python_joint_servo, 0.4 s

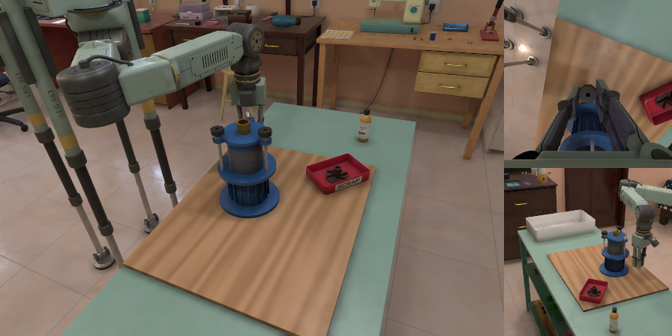R joints 38 93 -87 130 -86 90 -31, 551 170 113, 0 0 -100, 83 56 1, 27. Torso joints 567. Base. Camera 1096 -421 572, -56 59 -58, 76 65 -6
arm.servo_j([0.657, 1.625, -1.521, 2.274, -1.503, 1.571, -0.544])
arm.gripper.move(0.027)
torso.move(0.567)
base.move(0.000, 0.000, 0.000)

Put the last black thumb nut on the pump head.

arm.servo_j([0.670, 1.682, -1.316, 2.216, -1.327, 1.705, -1.414])
arm.gripper.move(0.000)
torso.move(0.568)
